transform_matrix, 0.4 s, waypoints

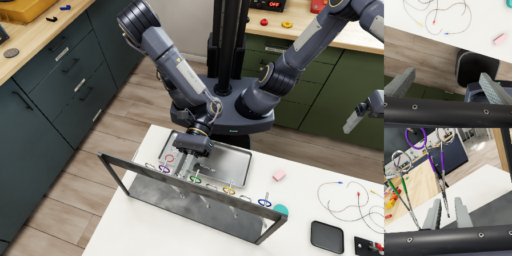R 519 -111 123, 94 -29 -20, -35 -84 -42, 22. L 383 379 218, 0 0 -100, 0 -100 0, 110. Camera 782 -28 730, -57 -9 -82, -12 99 -3
right matrix: 0.047 -0.349 0.936 0.519 -0.463 -0.838 -0.289 -0.111 0.885 -0.420 -0.201 0.123; gripper: 0.022
left matrix: 1.000 0.001 -0.002 0.383 0.001 -1.000 0.000 0.379 -0.002 0.000 -1.000 0.218; gripper: 0.110

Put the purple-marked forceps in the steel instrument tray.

right matrix: 0.000 -0.221 0.975 0.545 -0.373 -0.905 -0.205 -0.117 0.928 -0.364 -0.082 0.124
left matrix: 1.000 0.000 -0.003 0.383 0.000 -1.000 0.001 0.379 -0.003 -0.001 -1.000 0.218
